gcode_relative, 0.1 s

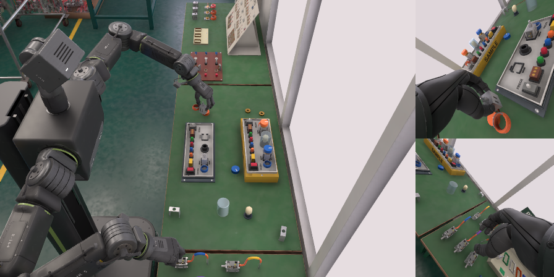R 389 -365 191, 0 0 -100, 97 25 0, 28, tips 12 19 104, 20 59 106, 5 60 105, -8 34 55, -18 33 50. L 476 358 80, 0 1 -100, -89 45 1, 23, tips 12 -20 104, 20 -55 106, 4 -57 105, -9 -36 47, -18 -35 43. Base. Camera 494 -762 1090, 0 68 -74, 100 1 1

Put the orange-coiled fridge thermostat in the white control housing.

T1 G91 G1 X0.0 Y0.0 Z0.0 A0.0 B0.0 C0.0 S28.6
T2 G91 G1 X0.6 Y-14.5 Z-0.1 A0.0 B0.1 C-7.6 S8.3
